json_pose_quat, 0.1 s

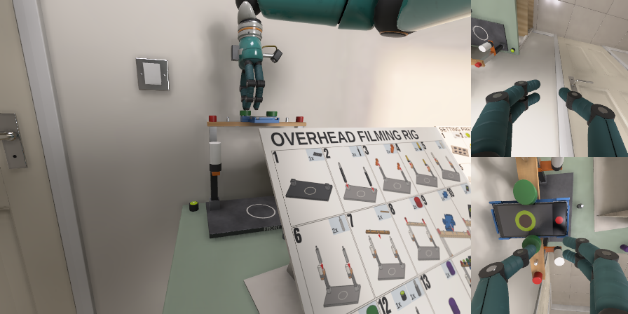R 477 -433 326, 6 -6 -100, -84 54 -9, 40, tips 0 -29 145, 12 28 146, -12 28 146. L 576 -2 533, 38 -18 -91, 42 91 0, 28, tips 0 23 145, 12 -22 147, -12 -22 147. Base. Head -46 11. Camera 170 -67 269, 69 -71 -18, -72 -70 0
{"right": {"position": [0.477, -0.433, 0.326], "rotation": [0.012, -0.478, 0.877, -0.042], "gripper": 0.040, "thumb": [0.000, -0.029, 0.145], "index": [0.012, 0.028, 0.146], "middle": [-0.012, 0.028, 0.146]}, "left": {"position": [0.576, -0.002, 0.533], "rotation": [0.211, 0.211, 0.953, -0.048], "gripper": 0.028, "thumb": [0.000, 0.023, 0.145], "index": [0.012, -0.022, 0.147], "middle": [-0.012, -0.022, 0.147]}, "base": [0.000, 0.000, 0.000], "head": [-0.800, 0.184]}

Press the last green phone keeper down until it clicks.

{"right": {"position": [0.477, -0.433, 0.320], "rotation": [0.011, -0.479, 0.877, -0.040], "index": [0.012, 0.029, 0.146]}, "left": {"position": [0.576, -0.002, 0.532]}, "head": [-0.798, 0.185]}
